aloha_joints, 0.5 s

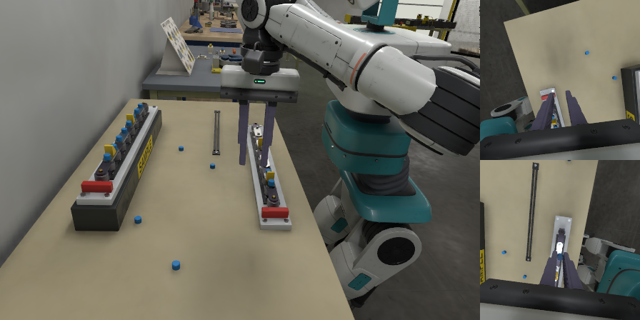R joints 129 42 -104 122 -60 87 -20, 336 -150 184, 0 0 -100, -100 -9 0, 14. L joints 124 73 -101 118 -71 105 -44, 355 339 186, 0 1 -100, 100 0 0, 29. Torso joints 338. Base. Camera 372 912 479, 1 -89 -46, -100 -4 5
[2.169, 1.277, -1.755, 2.053, -1.236, 1.838, -0.771, 0.23, 2.247, 0.739, -1.817, 2.132, -1.040, 1.511, -0.344, 0.11, 0.338, 0.000, 0.000, 0.000]

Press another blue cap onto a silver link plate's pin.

[2.169, 1.278, -1.755, 2.052, -1.236, 1.838, -0.772, 0.23, 2.207, 0.739, -1.839, 2.160, -1.092, 1.471, -0.325, 0.00, 0.338, 0.000, 0.000, 0.001]
